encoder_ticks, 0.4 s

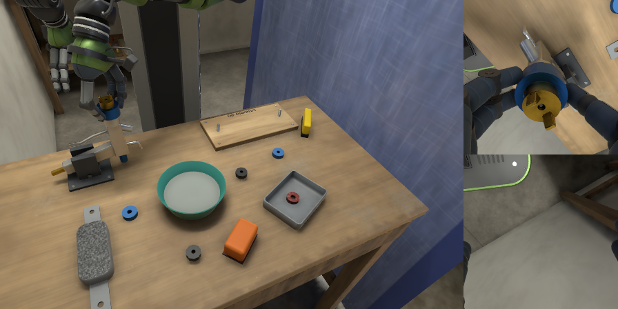R joints 0 -42 122 0 -110 0, 156 -221 106, 18 0 -98, 98 0 18, 126, tips 0 -75 146, 12 74 147, -12 74 147. L joints -45 -5 108 -19 -68 -151, 394 -45 177, -1 1 -100, 95 -30 -1, 35, tips 0 28 145, 12 -24 146, -12 -24 147. Torso joints 816. Camera 923 180 563, -71 6 -70, 3 100 6
2045,1565,3440,2049,800,2052,126,0,-75,146,12,74,147,-12,74,147,1538,1994,3273,1836,1275,328,35,0,28,145,12,-24,146,-12,-24,147,816

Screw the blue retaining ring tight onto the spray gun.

2045,1565,3440,2049,800,2052,126,0,-75,146,12,74,147,-12,74,147,1518,2005,3261,1757,1228,463,42,0,32,145,12,-28,147,-12,-28,147,816
